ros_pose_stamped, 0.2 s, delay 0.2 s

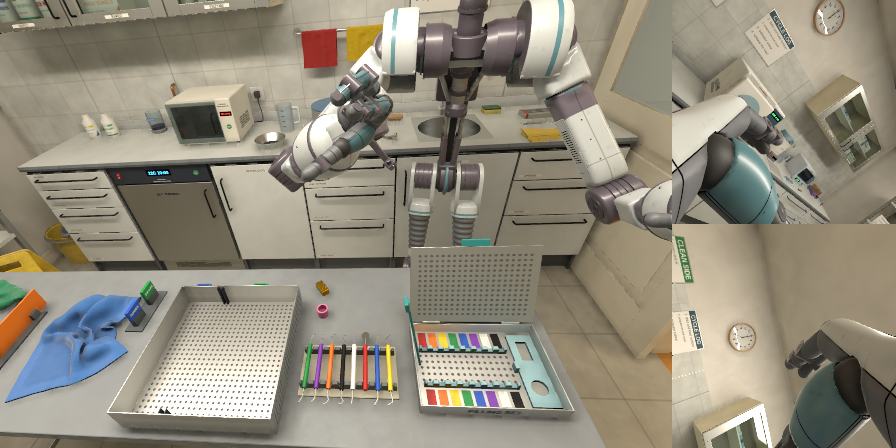R 748 -237 534, 92 -39 -8, 30 54 79, 119, tips 21 -14 152, 30 130 154, 6 130 154. L 760 229 409, 23 -97 1, -97 -23 -12, 119, tips 21 14 152, 30 -130 154, 6 -130 154. Base. Camera 1140 -126 703, -77 -22 -60, -22 97 -8
right_pose: {position: {x: 0.7478, y: -0.2372, z: 0.5339}, orientation: {x: 0.448, y: 0.584, z: 0.171, w: 0.655}}
right_gripper: {position: 0.1190}
right_thumb: {thumb_x: 0.0213, thumb_y: -0.0136, thumb_z: 0.1519}
right_index: {index_x: 0.0299, index_y: 0.1297, index_z: 0.1536}
right_middle: {middle_x: 0.0058, middle_y: 0.1303, middle_z: 0.1545}
left_pose: {position: {x: 0.7602, y: 0.2293, z: 0.4093}, orientation: {x: 0.524, y: -0.469, z: 0.583, w: 0.407}}
left_gripper: {position: 0.1190}
left_thumb: {thumb_x: 0.0214, thumb_y: 0.0135, thumb_z: 0.1519}
left_index: {index_x: 0.0299, index_y: -0.1296, index_z: 0.1536}
left_middle: {middle_x: 0.0058, middle_y: -0.1301, middle_z: 0.1545}
base: {forward: 0.0000, left: 0.0000, turn_left: 0.000}

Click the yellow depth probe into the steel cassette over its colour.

right_pose: {position: {x: 0.7870, y: -0.1391, z: 0.4327}, orientation: {x: 0.205, y: 0.668, z: 0.140, w: 0.702}}
right_thumb: {thumb_x: 0.0212, thumb_y: -0.0135, thumb_z: 0.1519}
right_index: {index_x: 0.0300, index_y: 0.1295, index_z: 0.1536}
right_middle: {middle_x: 0.0057, middle_y: 0.1302, middle_z: 0.1545}
left_pose: {position: {x: 0.7601, y: 0.2292, z: 0.4095}, orientation: {x: 0.524, y: -0.469, z: 0.582, w: 0.407}}
base: {forward: -0.0001, left: -0.0001, turn_left: 0.000}
